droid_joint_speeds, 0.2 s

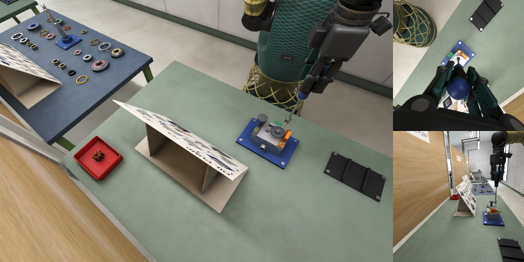R joints 156 2 38 81 -17 -81 115, 697 64 328, 1 0 -100, 98 22 0, 30. Torso joints 407. Base. Camera 1121 -19 674, -44 -29 -85, -43 90 -8

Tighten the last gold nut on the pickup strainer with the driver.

[-0.20, 0.32, 0.36, -0.10, -0.43, -0.27, -1.50, 1.00, 0.000, 0.000, 0.000, 0.00]
